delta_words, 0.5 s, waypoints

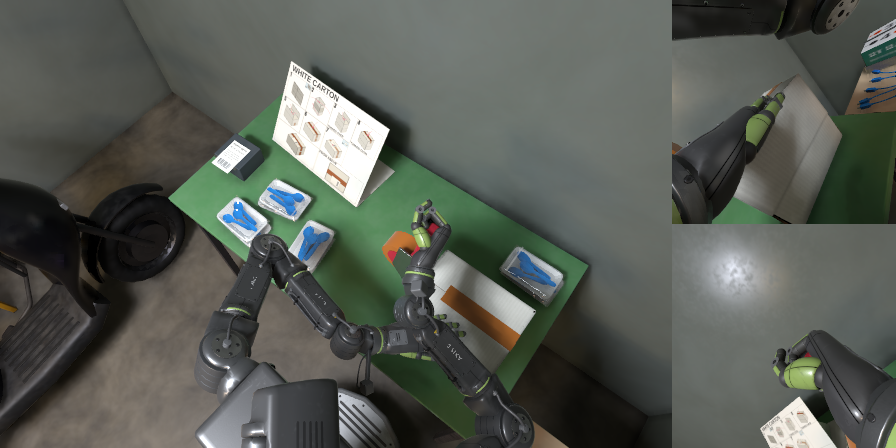R 110 833 474, -40 -17 90, 91 -12 39, 0, tips 36 65 102, 21 42 64, 5 40 64, -10 37 61, -22 34 59. L 136 1141 239, 44 90 6, -89 44 -9, 30, tips 56 -104 74, 27 -143 96, 5 -154 102, -17 -145 98, -40 -125 83. Base. Camera 1311, -6 89 46, 100 7 0

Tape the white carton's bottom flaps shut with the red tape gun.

R right 4 down 4 near 1 tipnear 4 tipright 4t498504498i501505493m500501495r499505488l499505485 L left 3 down 13 away 1 tipnear 1 ccw 1 tipleft 4 close 15t500500500i499510510m499510510r499507507l500500500
